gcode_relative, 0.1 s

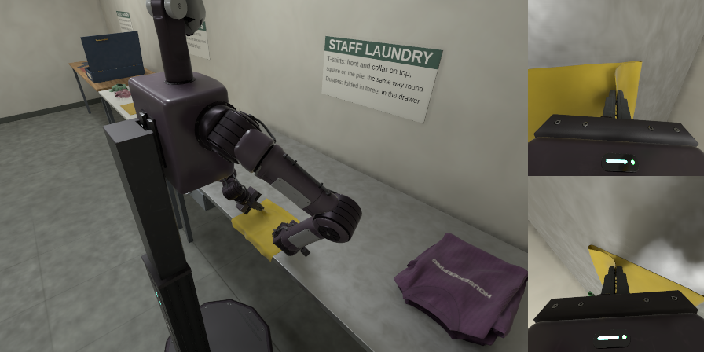R 366 -109 830, 58 42 -69, -77 1 -64, 2. L 371 121 829, 64 -1 -77, 77 0 64, 2. Base. Camera -244 -774 1693, 49 69 -54, 80 -60 -4

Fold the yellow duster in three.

T1 G91 G1 X-0.3 Y-0.3 Z0.4 A0.0 B0.0 C0.0 S21.9
T2 G91 G1 X-0.7 Y0.7 Z0.6 A0.3 B0.2 C0.0 S22.0
